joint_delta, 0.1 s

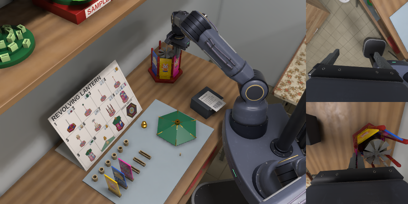R joints 15 44 -74 88 43 60 41, 276 -616 160, 0 0 -100, 73 -68 0, 3. L joints 13 4 -9 88 -18 82 -20, 373 427 374, 0 0 -100, 0 -100 0, 110. Torso joints 577. Base. Camera 603 616 1257, -11 -64 -76, -99 15 1

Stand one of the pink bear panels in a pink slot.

R505504505501504495498497 B500500500
